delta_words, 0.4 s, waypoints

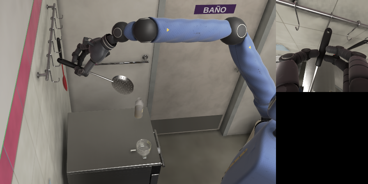R -214 786 989, -72 69 3, -15 -20 97, 14, tips 0 -19 159, 15 19 159, -15 15 161. Camera 1473, 4 68 73, 100 -6 0

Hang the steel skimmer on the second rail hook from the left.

R left 8 down 30 away 1 tipnear 1 ccw 1 tipleft 6 close 14t500513491i500496501m500485488
